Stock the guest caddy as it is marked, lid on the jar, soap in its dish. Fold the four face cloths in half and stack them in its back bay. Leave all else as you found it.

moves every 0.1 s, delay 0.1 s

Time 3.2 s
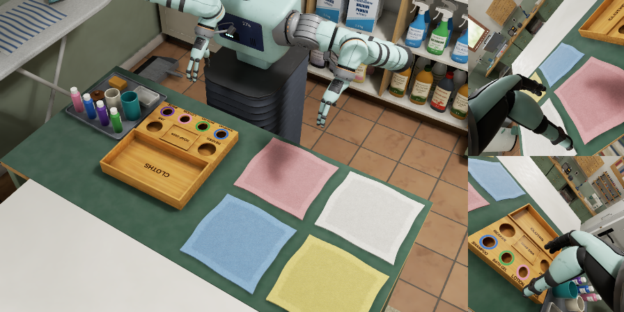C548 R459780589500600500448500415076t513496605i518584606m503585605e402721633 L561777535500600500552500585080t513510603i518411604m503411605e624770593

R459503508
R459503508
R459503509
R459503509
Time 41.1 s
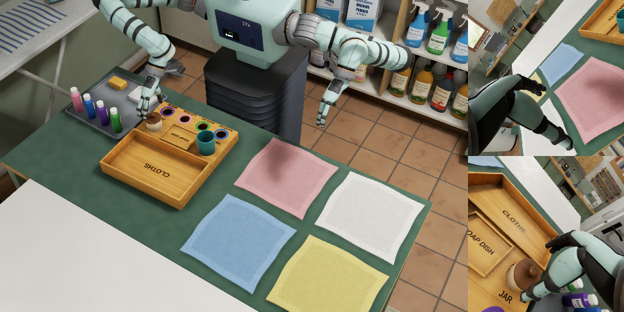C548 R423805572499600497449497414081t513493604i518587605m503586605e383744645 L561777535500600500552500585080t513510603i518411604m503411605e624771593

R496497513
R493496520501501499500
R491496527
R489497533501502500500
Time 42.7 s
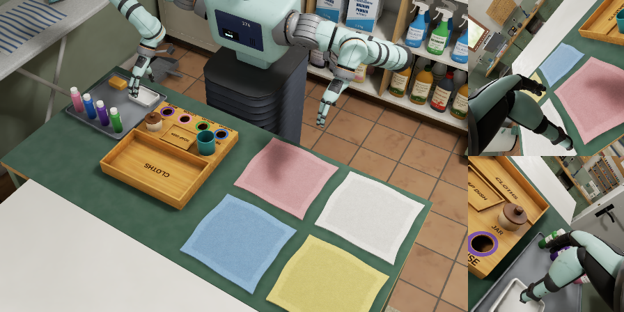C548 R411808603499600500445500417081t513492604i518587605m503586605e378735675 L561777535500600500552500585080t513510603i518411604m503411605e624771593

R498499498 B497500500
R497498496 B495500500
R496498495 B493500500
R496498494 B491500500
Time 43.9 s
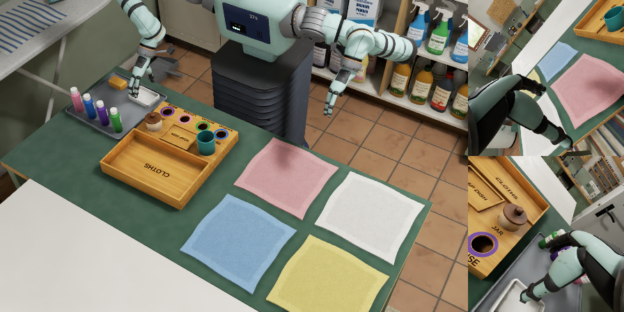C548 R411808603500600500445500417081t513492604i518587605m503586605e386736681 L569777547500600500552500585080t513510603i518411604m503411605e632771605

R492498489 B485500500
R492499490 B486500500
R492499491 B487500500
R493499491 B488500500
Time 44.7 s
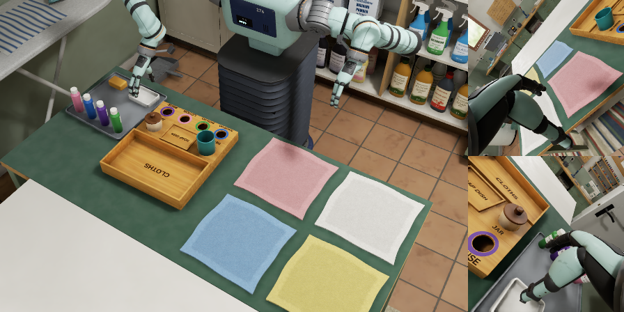C548 R411808603499600500445500417081t513492604i518587605m503586605e392737685 L574777556500600500552500585080t513510603i518411604m503411605e637770614

R499499499 B497500500
R499499500
hold
hold
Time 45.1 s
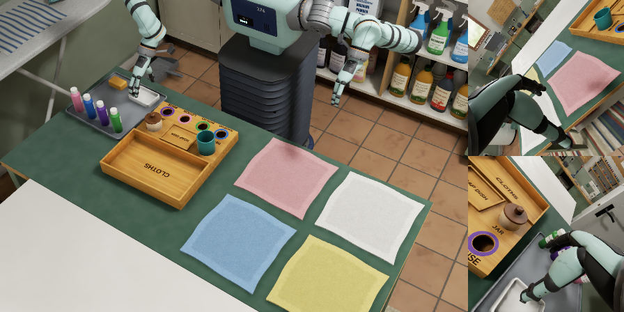C548 R411808603499600500445500417081t513492604i518587605m503586605e392738685 L574777557500600500552500585080t513510603i518411604m503411605e637770614

hold
hold
R499501506t500498500i500501500m501502500
R497504512
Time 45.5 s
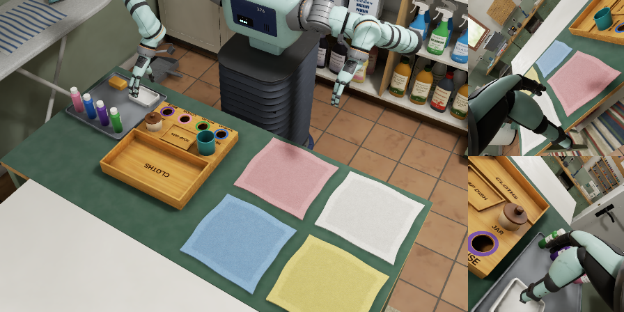C548 R411808604499600500445500417081t513492604i518587605m503586605e392738686 L574777557500600500552500585080t513510603i518411604m503411605e637771614

R495507518500501500500i500501500m500502500
R493510523
R493512525500501499500
R494514523
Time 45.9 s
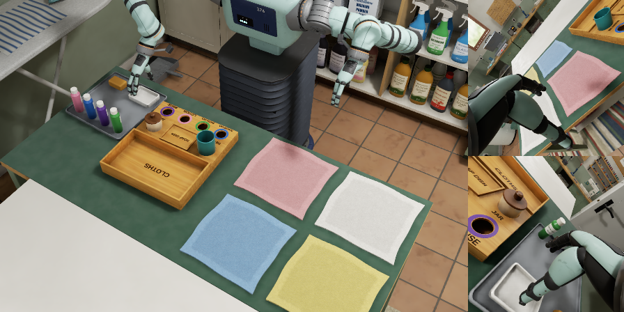C548 R408813613500600500444500417081t513490604i518588605m503588605e390740694 L574777557500600500552500585080t513510603i518411604m503411605e637771614

R495515517
R497515511500501500500
R499514505
R500513502
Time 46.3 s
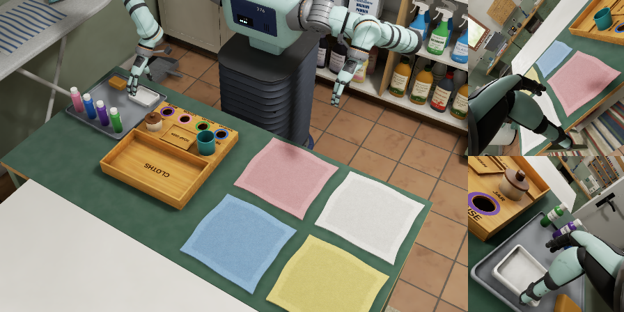C548 R407820617500600500443500418081t513491604i518588605m503588605e389743697 L574777557500600500552500585080t513510603i518411604m503411605e637771614

R500512502
R500511502
R500511501
R500511501
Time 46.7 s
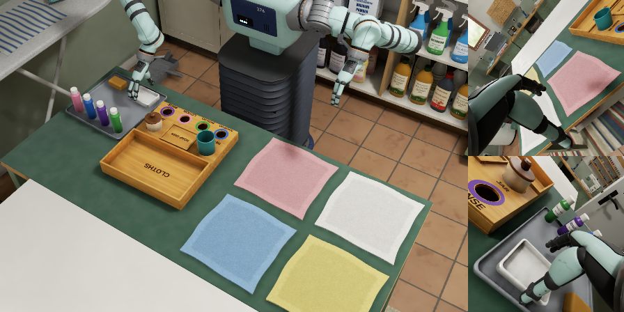C548 R406826618500600500443500418081t513491604i518588605m503588605e389746695 L574777557500600500552500585080t513510603i518411604m503411605e637771614

R500510501
R500508501
R500504501
hold
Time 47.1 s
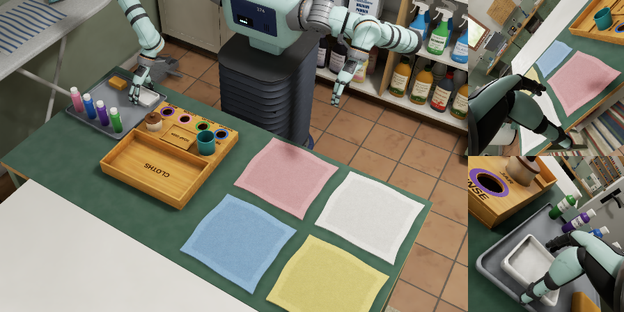C548 R406830618500600500443500418081t513490604i518588605m503588605e388748694 L574777557500600500552500585080t513510603i518411604m503411605e637771614

hold
Rt500506501i500497501m500498500
Rt500508501i500495501m500495500
hold
Rt500505500i500496500m500495500
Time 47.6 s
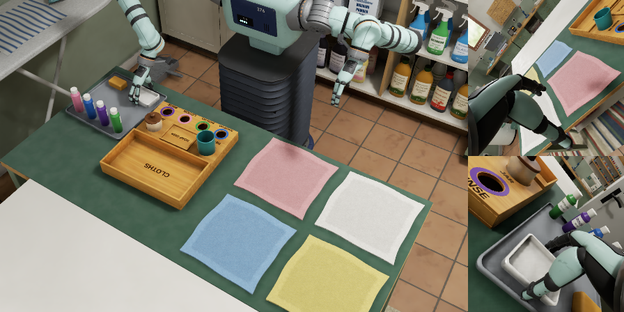C548 R406830618500600500443500418075t513496604i518583606m503584605e388748694 L574777557500600500552500585080t513510603i518411604m503411605e637771614

Rt500505500i500497500m500495500
Rt500505500i500497500m500495500
Rt500506500i500497500m500495500
Rt500502500i500501500m501500500
Rt500509501i500497501m500498500
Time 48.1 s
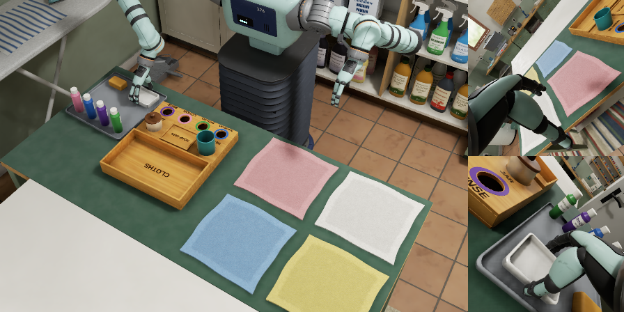C548 R406830618500600500443500418067t513501604i518581606m504581605e388748694 L574777557500600500552500585080t513510603i518411604m503411605e637771614

Rt500517500i500491501m500495500
Rt500521500i500487501m500492500
hold
Rt501520499i500487500m500491499
Rm500492500
hold
R500498501
R500493501
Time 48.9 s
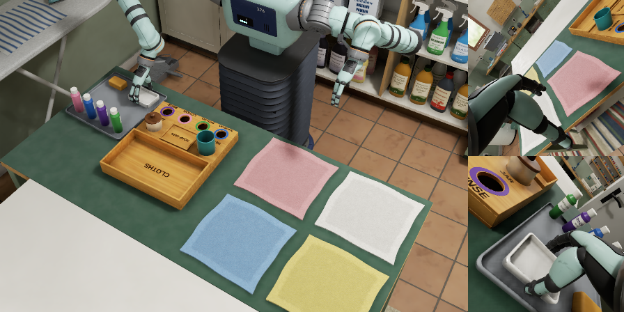C548 R406830618500600500443500418065t513502605i518579605m504580605e388748694 L574777557500600500552500585080t513510603i518411604m503411605e637771614

R501486501
R501480501
R500474500
R500473501
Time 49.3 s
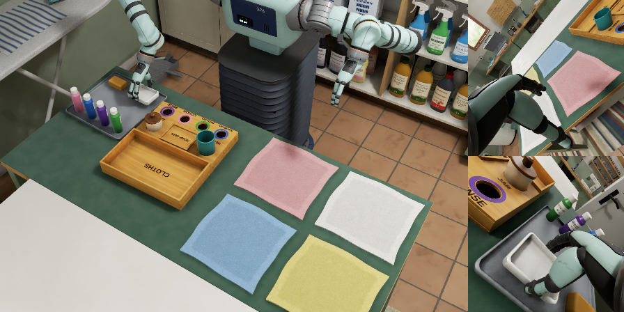C548 R406824618500600500443500418065t513502605i518579605m504580605e389744697 L574777557500600500552500585080t513510603i518411604m503411605e637771614

R500473501
R501472499e504486504
R503472496e504486500
R508474489500499500500
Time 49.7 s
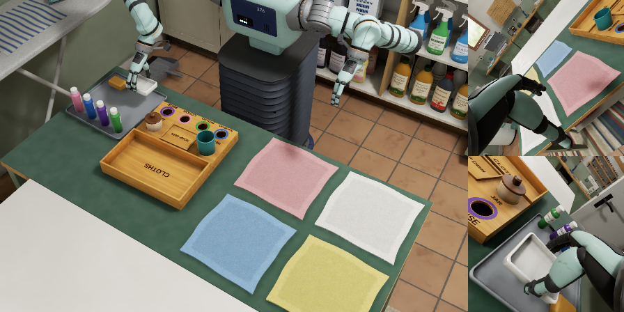C548 R407812617500600500443500418065t513502605i518579605m504580605e391739699 L574777557500600500552500585080t513510603i518411604m503411605e637771614

R512478480
R516485472
R520492467500499500500
R522494465
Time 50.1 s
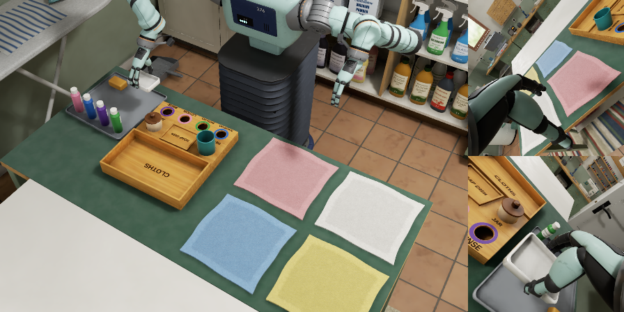C548 R413804607500600500444501417065t513502605i518579605m504580605e393736687 L574777557500600500552500585080t513510603i518411604m503411605e637770614

R522495464499499500500
R522496465499498500500
R522495465
R521495465
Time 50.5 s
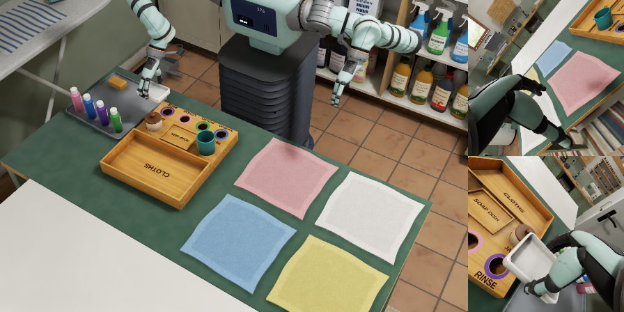C548 R424803591500600501446501416065t513502605i518579605m504580605e398736669 L574777556500600500552500585080t513510603i518411604m503411605e637771614

R521495465499499500500
R521495465499498500500
R521496465
R521496466499499500500
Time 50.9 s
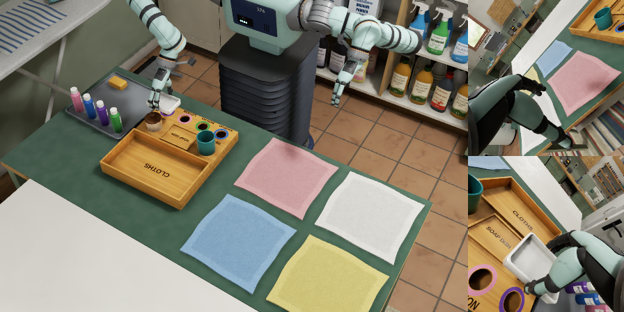C548 R434801575500600501447501415065t513502605i518579605m504580605e407737653 L574777556500600500552500585080t513510603i518411604m503411605e637771614

R520498467
R516504472499499500500
R512511479t502520499i499488501
R507516488499499500500
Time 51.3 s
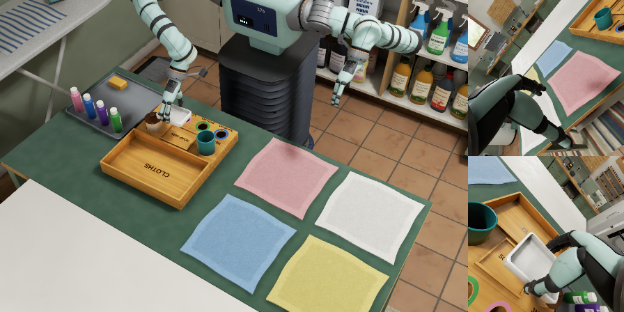C548 R443803561500600501448501415065t513502605i518579605m504580605e417741642 L575777556500600500552500585080t513510603i518411604m503411605e637770614

R503518495
R501516499
R499514501
R499513501
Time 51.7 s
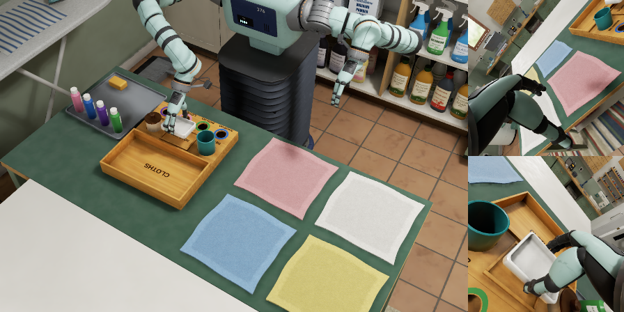C548 R445811558500600500449501414065t514502605i517580605m503580605e418746640 L574777556500600500552500585080t513510603i518411604m503411605e637770614

R500513502
R500511502
R500509502
hold
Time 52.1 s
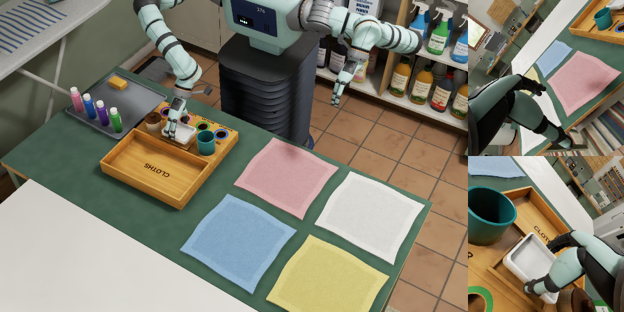C548 R445817558500600500449500414065t514502605i517580605m503580605e418749639 L574777556500600500552500585080t513510603i518411604m503411605e637771614

hold
R500498501t499520499i500487501
hold
hold
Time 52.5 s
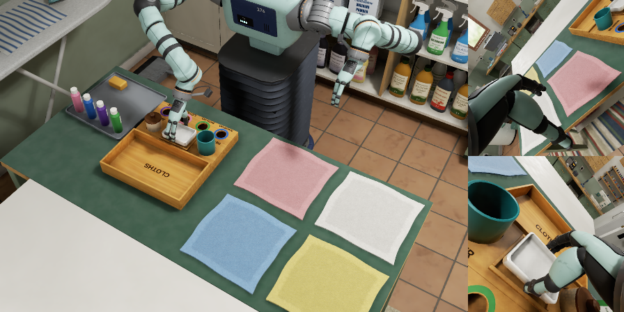C548 R445818558500600500449500414065t513502605i518580606m503580605e418749639 L574777556500600500552500585080t513510603i518411604m503411605e637771614

R499499502501499501500
R500499503502499502500
R500499503
R500500503501499501500
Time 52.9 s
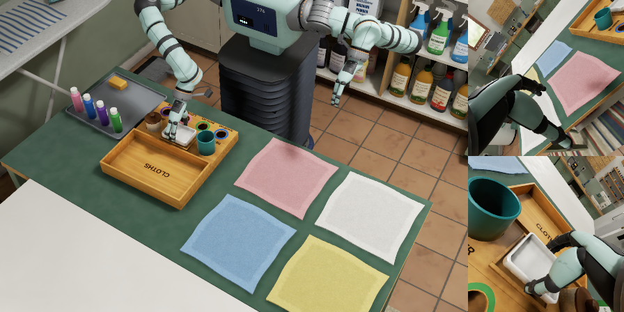C548 R445819559499600502449501414065t513502605i518580606m503580605e419749638 L574777556500600500552500585080t513510603i518411604m503411605e637771614

R500501503
R500501502
R500502501
R500502501
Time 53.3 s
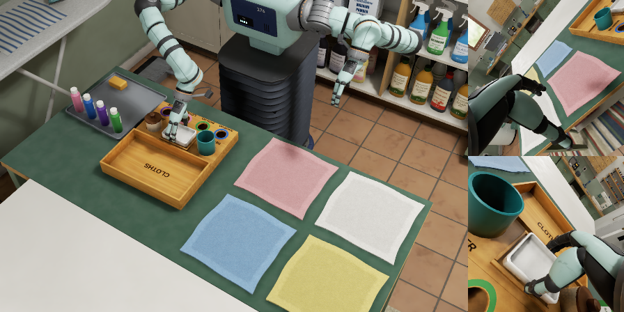C548 R445820559498600503450501413065t513502605i518580606m503580605e419749638 L574777556500600500552500585080t513510603i518411604m503411605e637770614

R500502502
R500503502
hold
hold
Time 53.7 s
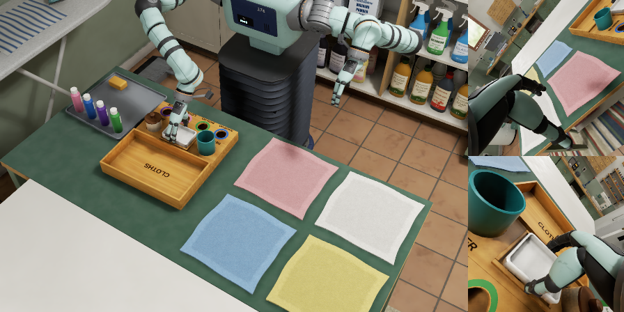C548 R445820559498600502450501413065t513503605i518580606m503580605e419750638 L575777557500600500552500585080t513510603i518411604m503411605e637770614

R500500501
R500499501
R500499501500500499500
R501499501499500498500
R501500501498501498500
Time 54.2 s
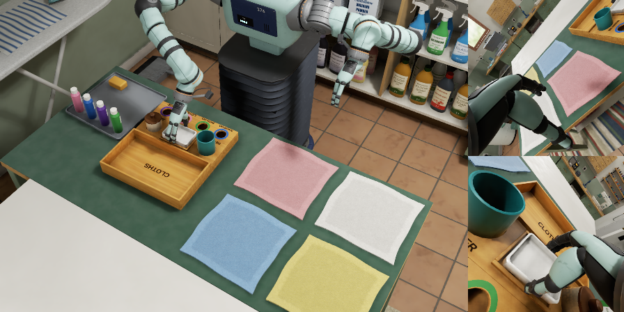C548 R445820559499600502450501413065t513503605i518580606m503580605e419750638 L574777556500600500552500585080t513510603i518411604m503411605e637770614

R500500501498501498500
R500499502
R500500502499500499500
hold
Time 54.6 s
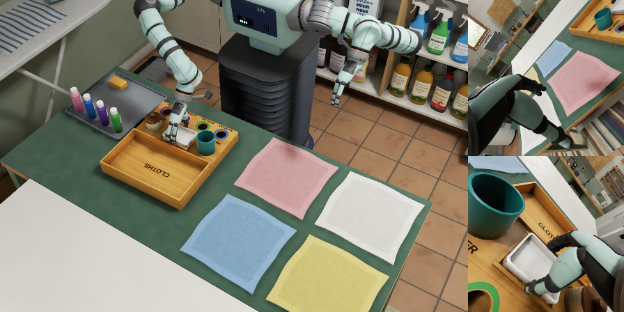C548 R445821559501600500449500414065t513503605i518580606m503580605e418751639 L574777557500600500552500585080t513510603i518411604m503411605e637770614

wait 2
R500499502t501515500i500490501m500493500
R500498502t500505500i500497500m500498500
R500497501t500499500i500501500m500501500
Rt500499500i500501500
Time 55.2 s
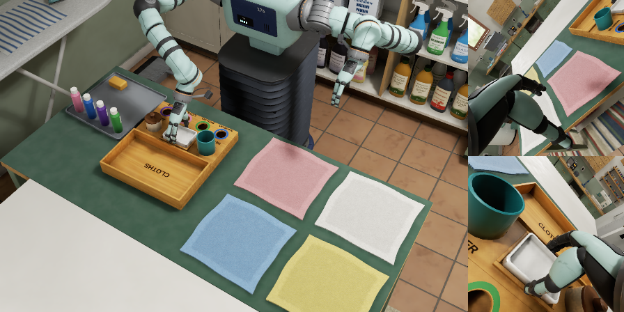C548 R445821559501600500449500414067t512501604i518580605m503581605e418751639 L574777556500600500552500585080t513510603i518411604m503411605e637771614

R500497502t500499500i500502500m500502500
R500496502t500498500i500502500m500503500
R500492501t500496500i500504500m500504500
R500487501t500495500i500502500
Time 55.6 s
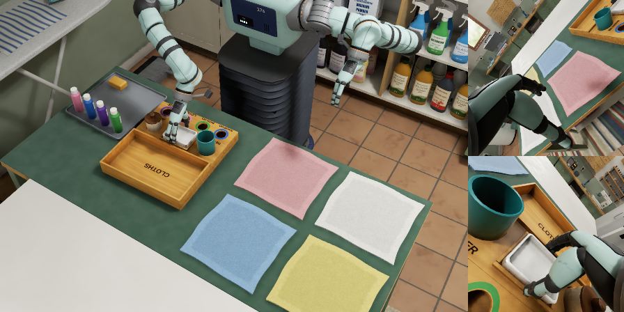C548 R445819559501600500449501414073t512498604i518584605m503584605e418750639 L574777557500600500552500585080t513510603i518411604m503411605e637771614

R500482502m501500500
R499479502i500499500m500499500
R499482501
R500486501
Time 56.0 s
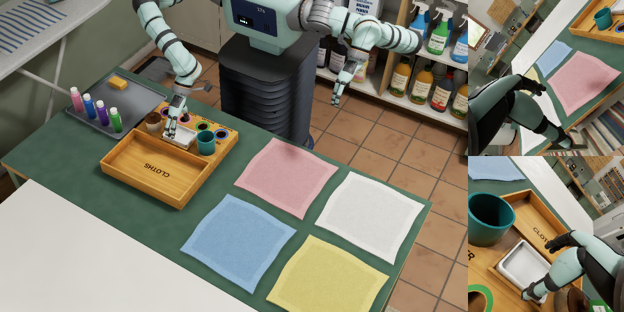C548 R445812559501600500449501414077t512495604i518584605m504584605e418745640 L574777557500600500552500585080t513510603i518411604m503411605e637770614

R500492502
hold
hold
R498495505t500503500i500497500m500498500
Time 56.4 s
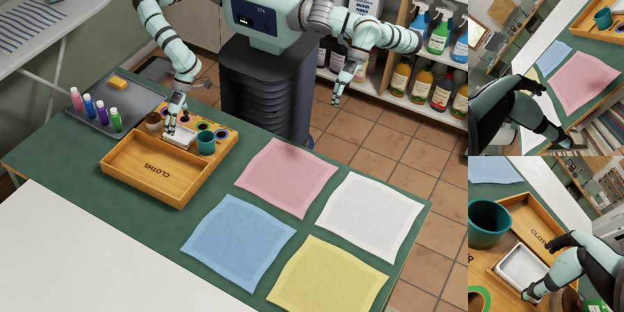C548 R445810559501600500449501414077t512495604i518584605m503584605e418744640 L574777556500600500552500585080t513510603i518411604m503411605e637770614

R496490510t500506500i500495500m500492500
R493486517m500495500
R490483523500501501500t500505500i500496500m500495500
R485483530t500504500i500495500m500496500
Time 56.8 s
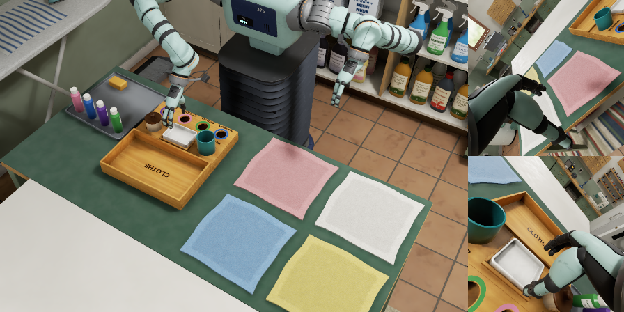C548 R442805565501600499449500414065t513501604i518579605m503578605e413739646 L574777556500600500552500585080t513510603i518411604m503411605e637771614

R480485535i500499500m500499500
R475491538501501500500t500510500i500495500m500497499
R472497539501502500500t500502500i500499500m500499500
R471500539500502500500t500509500i500494500m500496500
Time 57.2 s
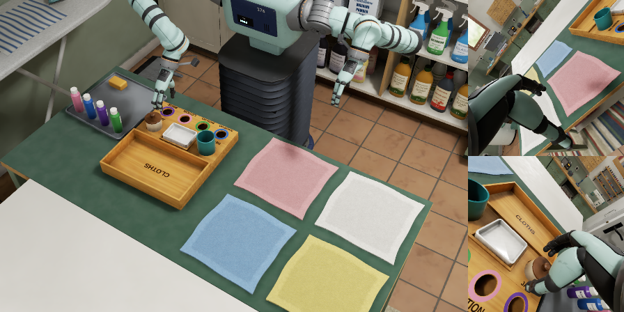C548 R431801581500600500447500415055t513507605i518574605m503575605e403735661 L574777557500600500552500585080t513510603i518411604m503411605e637771614

R471502539500502500500t500497500i500501500m500499500
R470503540501502500500i500501500
R470503540501502500500m500501500
R470502539501502500500
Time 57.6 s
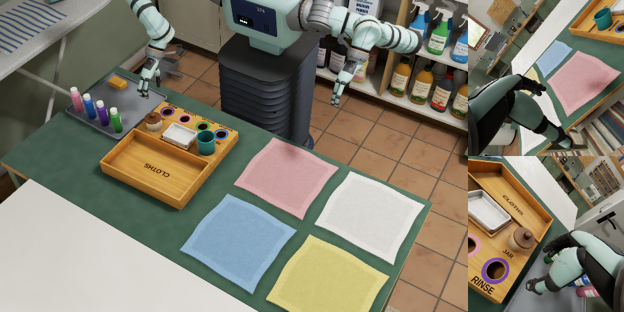C548 R417803597500600499445499416056t512505605i518574605m503574605e394735679 L574777557500600500552500585080t513510603i518411604m503411605e637771614

R470503538501502500500
R470505537
R470506537
R469507537
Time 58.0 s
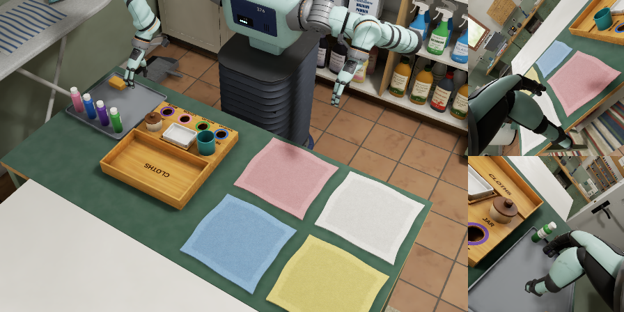C548 R403805613500600500444500417057t512505605i518574605m503574605e391737699 L574777557500600500552500585080t513510603i518411604m503411605e637771614

R468509536500501500500
R468510535
R469510534
R472512531
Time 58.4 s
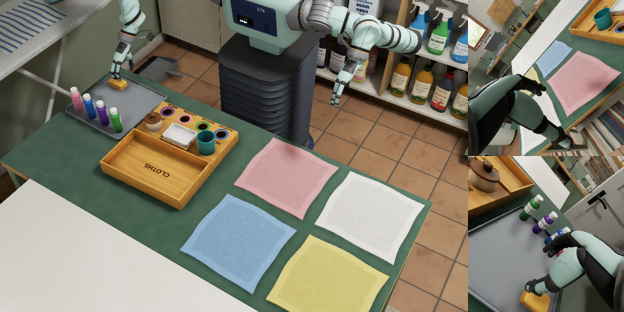C548 R388810628500600500443500418057t512505605i518574605m503574605e392740717 L574777557500600500552500585080t513510603i518411604m503411605e637771614

R476516527
R484519519
R491520512
R495519506
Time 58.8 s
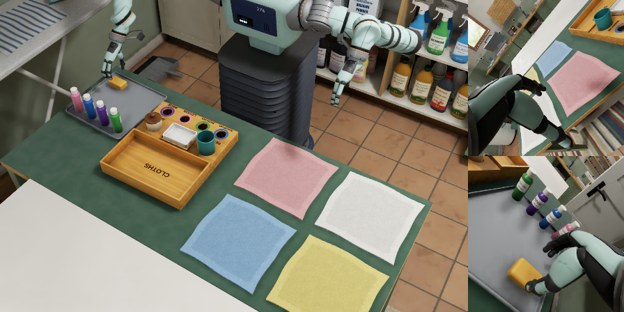C548 R380819636500600500443500418057t512505605i518574605m503574605e394742723 L574777557500600500552500585080t513510603i518411604m503411605e637770614

R498516502
R500514501
R501513501
R501511501
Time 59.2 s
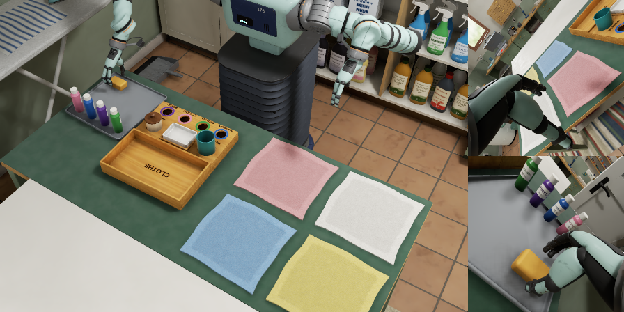C548 R379826637500600500443500418057t512505605i518574605m503574605e392744720 L574777557500600500552500585080t513510603i518411604m503411605e637770614

R501509501
R501505501
hold
R500498500
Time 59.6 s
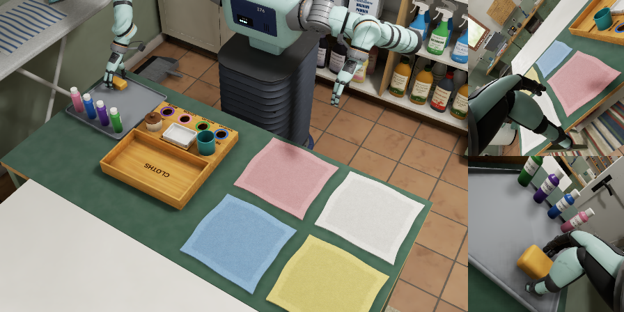C548 R379829637500600500443500418057t512505605i518574605m503574605e392745719 L574777557500600500552500585080t513510603i518411604m503411605e637771614

hold
Rt500503500i500498500m500497500
Rt500505500i500496500m500495500
Ri500496500m500495500
Rt500504500i500496500m500495500
Rt500504500i500496500m500495500
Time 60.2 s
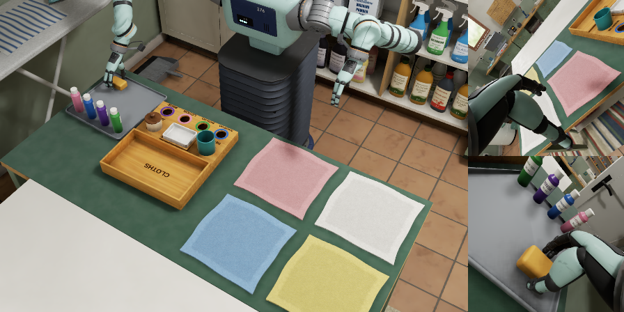C548 R379829636500600500443500418049t513509605i518571605m504570605e392745719 L574777557500600500552500585080t513510603i518411604m503411605e637770614

Rt500504500i500495500m500495500
Rt500504500i500495500m500495500
Rt500504500i500495500m500495500
Rt500504500i500495500m500495500
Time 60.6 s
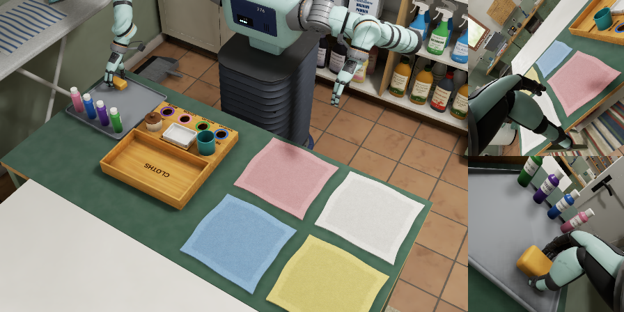C548 R379829636500600500443500418039t513513605i518565605m504564605e392745719 L574777557500600500552500585080t513510603i518411604m503411605e637770614

Rt500499500i500495500m500501500
Rt500501500i500499500m500499500
Rt500507499i500497499m500498499
Rt501512498i500495499m500496499
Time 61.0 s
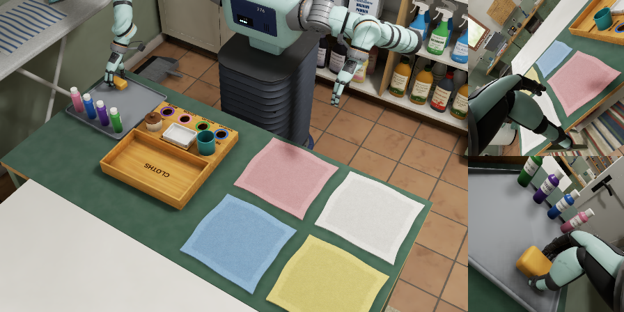C548 R379829636500600500443500418037t513513605i518562606m504563605e392745719 L574777557500600500552500585080t513510603i518411604m503411605e637770614

Rt501513498i500494499m500496499
Ri500493499m500495499
Ri500492499
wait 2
R500493501
R500486501
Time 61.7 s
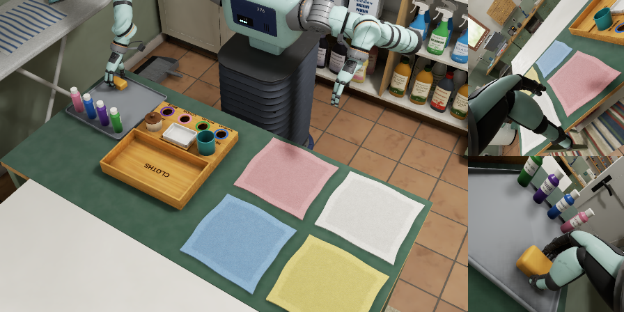C548 R379828636500600500443500418035t513514604i518562606m503562605e392745719 L574777557500600500552500585080t513510603i518411604m503411605e637771614

R501479501
R501474501
R501471500
R503471498
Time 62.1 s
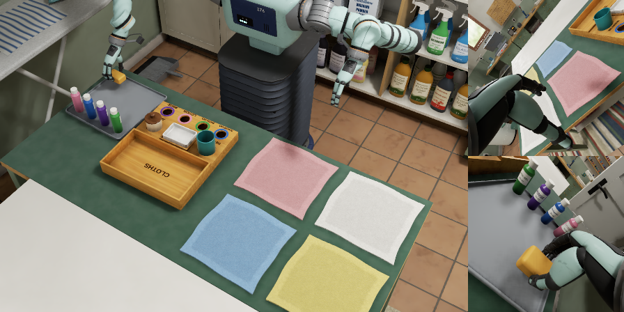C548 R379818636500600500443500418035t513514604i518562606m503562605e394742723 L574777557500600500552500585080t513510603i518411604m503411605e637770614

R508472492500499500500
R515474484
R523480474500499500500e494492478
R529486467500498500500
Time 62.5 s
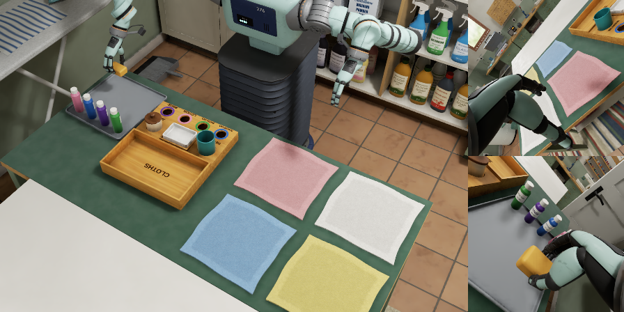C548 R386807629500600500444500417035t513514604i518562606m503562605e393739719 L574777557500600500552500585080t513510603i518411604m503411605e637770614

R531488465500498500500
R531490465500498500500
R531490466500498500500
R531490466499498500500
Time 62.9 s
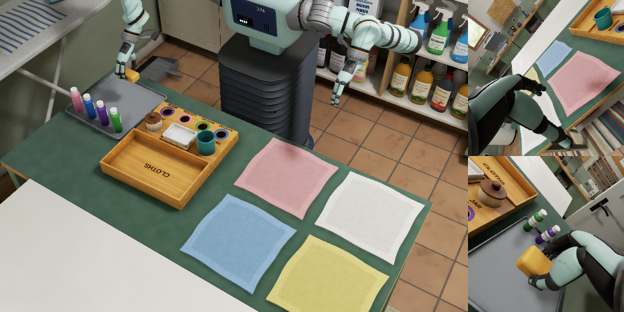C548 R400803614500600501447501415035t513514604i518562606m503562605e391737702 L574777556500600500552500585080t513510603i518411604m503411605e637770614

R531490465499498500500e502492456
R531492464
R530494464
R529495464
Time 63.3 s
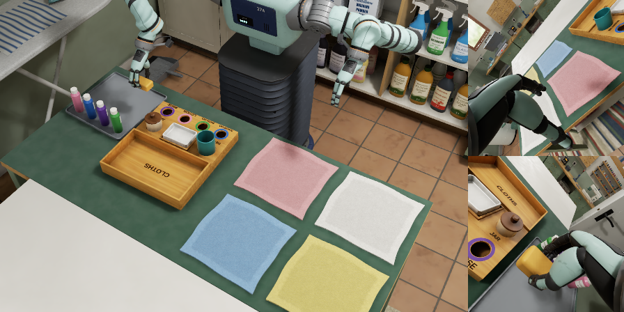C548 R415800598500600500448500415035t513514604i518562606m503562605e394734682 L574777557500600500552500585080t513510603i518411604m503411605e637770614

R529496463499499500500
R529497463
R528498464
R528497464
